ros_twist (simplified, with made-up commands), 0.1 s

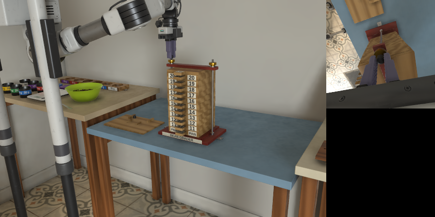R 676 -260 345, -1 0 -100, 99 -15 -1, 15. Base. Camera -507 -945 535, 81 50 -30, 52 -85 -4

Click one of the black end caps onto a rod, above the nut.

twist: {linear: {x: 0.000, y: 0.000, z: 0.000}, angular: {x: 0.00, y: 0.00, z: 0.00}}
gripper: {position: 0.025}
cmd_vel: {linear: {x: 0.000, y: 0.000}, angular: {z: 0.00}}
